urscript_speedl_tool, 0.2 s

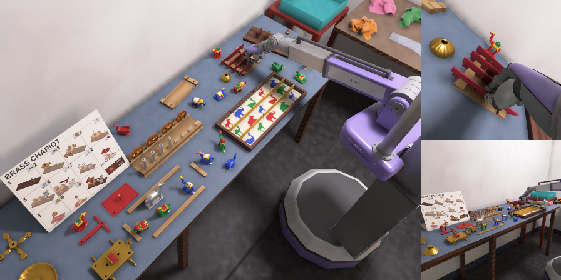R 290 1367 1475, 0 100 0, -77 0 63, 0, tips 15 40 122, 23 53 121, 5 53 122, -8 28 68, -16 30 58. Base. Camera 1405, 4 82 57, 100 -5 0

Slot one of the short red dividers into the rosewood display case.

speedl(in_tool([0.000, 0.000, 0.000, 0.00, 0.00, 0.00]), a=5)
rq_move(255)
set_thumb([0.000, 0.000, 0.000])
set_index([0.000, 0.000, 0.000])
set_middle([0.000, 0.000, 0.000])
set_ring([0.000, 0.000, 0.000])
set_little([0.002, -0.002, 0.014])
set_base([0.000, 0.000, 0.00])
